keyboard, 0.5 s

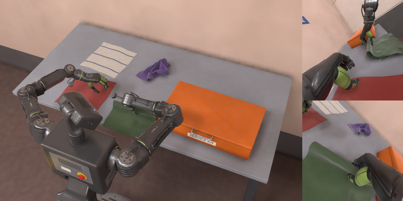R -122 1533 1308, -3 100 -4, 42 5 91, 10, tips 16 37 123, 24 59 126, 4 64 124, -12 66 121, -28 68 109. L -330 1492 1447, 42 90 -9, -91 42 -1, 41, tips 15 -19 124, 21 -75 125, 4 -74 125, -12 -75 122, -28 -77 109. Base. Camera 1562, -2 74 67, 100 2 0

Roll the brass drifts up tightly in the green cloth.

R> d4 f3 w13 e2 x10 little 0 -2 -1
